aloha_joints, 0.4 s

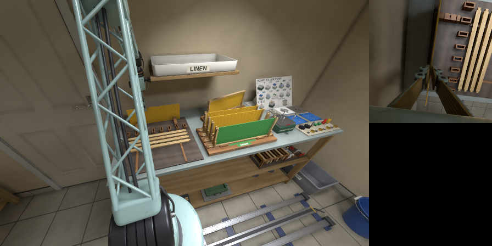R joints 90 29 101 0 50 91, 30 -745 154, 0 0 -100, 2 100 0, 8. Torso joints 35. Base. Head -106 37. Camera -44 126 629, -22 -77 -60, -96 27 0
[1.572, 0.507, 1.761, 0.004, 0.873, 1.591, 0.05, 0.035, 0.000, 0.000, 0.000, -1.846, 0.647]

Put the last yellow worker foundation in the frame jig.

[1.572, 0.505, 1.760, 0.004, 0.876, 1.591, 0.00, 0.035, 0.000, 0.000, 0.000, -1.845, 0.647]
